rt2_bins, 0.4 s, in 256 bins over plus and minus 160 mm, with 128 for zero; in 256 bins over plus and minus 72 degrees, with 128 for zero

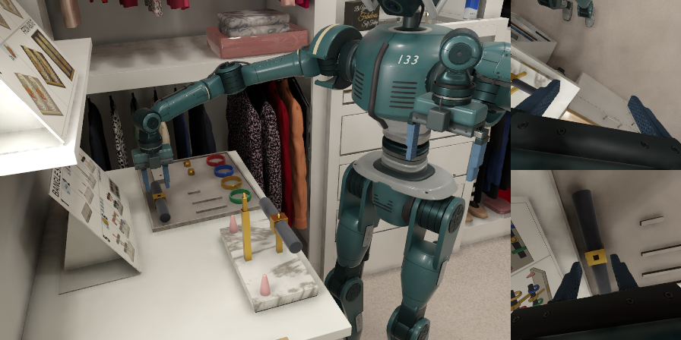R 534 -473 77, 0 0 -100, -94 35 0, 47. L 308 267 335, 0 0 -100, 0 100 0, 110. Base. Camera 1034 617 710, -56 -69 -46, -77 64 -4

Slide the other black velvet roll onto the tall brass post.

0 127 129 110 128 128 128 146 128 128 128 128 128 128 0 128 128 128
